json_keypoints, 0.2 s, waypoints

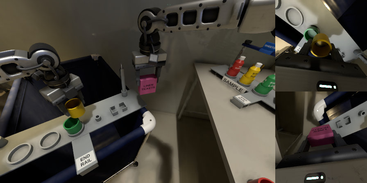R 486 -40 217, -1 0 -100, -26 96 0, 69. L 406 250 148, 0 0 -100, 87 -50 0, 59. Base. Head 0 42. Camera 124 0 485, 74 0 -67, 0 -100 0
{"right": {"points": [486.3, -39.7, 337.2, 497.4, -83.1, 217.3, 473.8, 2.7, 217.1]}, "left": {"points": [406.2, 249.6, 268.4, 440.7, 229.9, 148.4, 372.0, 269.4, 148.3]}, "base": [0.0, 0.0, 0.000], "head": [-0.001, 0.733]}

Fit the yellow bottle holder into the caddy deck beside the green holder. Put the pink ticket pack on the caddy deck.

{"right": {"points": [486.0, -40.0, 337.7, 496.8, -81.9, 217.7, 474.0, 1.3, 217.6]}, "left": {"points": [406.2, 248.6, 269.3, 438.2, 230.5, 149.3, 374.4, 267.2, 149.3]}, "base": [0.0, 0.0, 0.093]}
